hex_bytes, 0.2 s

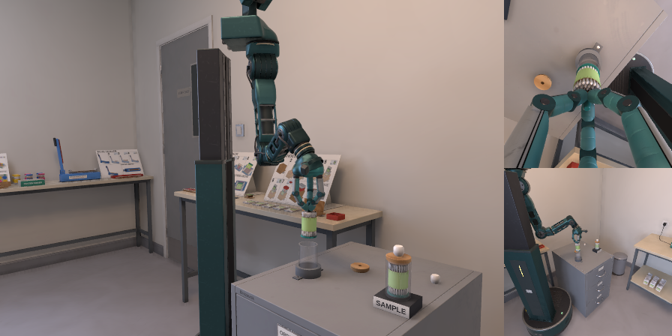R 171 207 1075, 0 100 0, -70 0 71, 4, tips 0 -9 152, 7 4 152, -12 7 152. Base. Camera 422, 0 8 100, 100 2 0

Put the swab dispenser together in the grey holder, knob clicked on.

8027F98C278E7F5802FFF8008008008008008007FF7F97EC800800800
